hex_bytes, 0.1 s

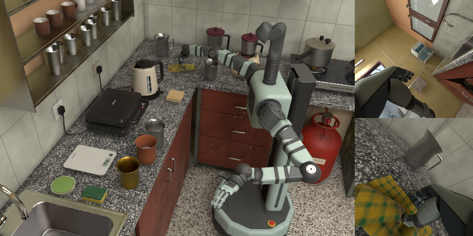R 43 1199 2259, -1 100 8, -21 -8 97, 38, tips 13 14 105, 18 65 105, 3 64 105, -10 65 102. L 171 1102 895, -44 65 -62, 37 76 53, 81, tips 13 10 103, 18 -89 104, 3 -90 105, -11 -90 102. Camera 1220, 1 60 80, 100 -1 0

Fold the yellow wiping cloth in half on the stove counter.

7FA83A7FB7897FA7FF871800800800800800800800800800800800800800800800800800800000800800800800800800800800800800800800
